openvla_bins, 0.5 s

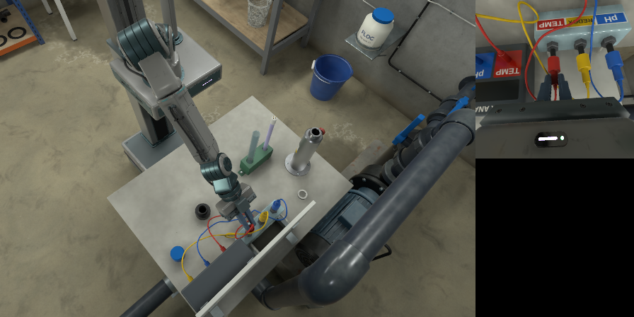R 36 202 926, 43 80 43, 73 -58 36, 12. Base. Camera 1867, 7 -46 -88

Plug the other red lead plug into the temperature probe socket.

125 124 128 127 128 128 94 128 128 128
